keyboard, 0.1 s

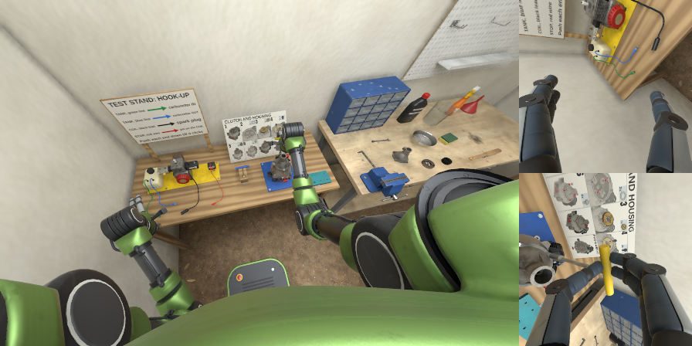R 114 693 649, -12 58 80, -9 -81 58, 7, tips 0 -11 144, 12 13 146, -12 13 147. L -457 686 236, -46 65 61, 39 76 -51, 126, tips 0 75 145, 12 -74 147, -12 -74 147. Base. Head -12 58. Camera 1834, 0 85 53, 100 0 0

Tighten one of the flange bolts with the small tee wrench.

R> d1 w4 e12 x7
